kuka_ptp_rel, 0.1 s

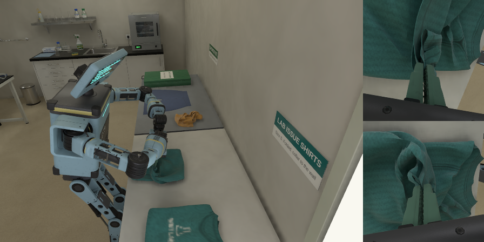R joints 88 28 -94 103 89 -81 -20, 370 -77 101, -24 8 -97, -97 -8 23, 3. L joints 90 32 -98 104 -89 76 -17, 373 102 97, -24 -11 -97, -97 -2 24, 4. Torso joints 495. Base. Camera 476 -1204 1042, 6 86 -50, 100 -8 -3

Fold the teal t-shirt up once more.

R: PTP_REL {A1 0.96, A2 1.08, A3 0.49, A4 2.94, A5 -0.76, A6 -0.20, A7 1.85}
R: GRIP(4.8)
L: PTP_REL {A1 1.15, A2 1.17, A3 0.48, A4 2.93, A5 -0.56, A6 0.32, A7 1.63}
L: GRIP(5.2)
